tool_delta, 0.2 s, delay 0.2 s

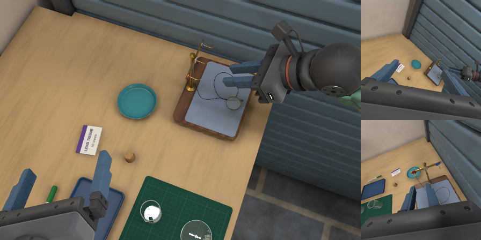R 103 605 359, -73 61 31, 44 7 89, 26. L -165 460 121, -1 46 89, 96 -26 15, 110. Camera 803, -1 92 39, 100 1 0

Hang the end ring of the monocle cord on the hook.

R481488523499500491500 L500500500500500500500
